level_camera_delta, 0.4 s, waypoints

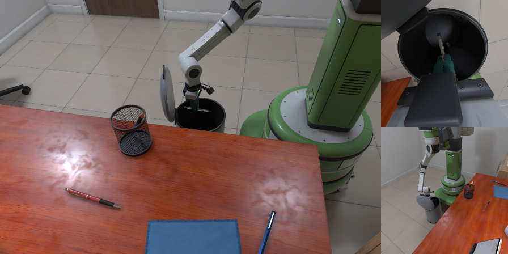R -14 901 962, 5 100 0, 31 -1 95, 7. Camera 1278, -3 73 68, 100 4 0

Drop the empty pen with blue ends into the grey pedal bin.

R500600500500500500493
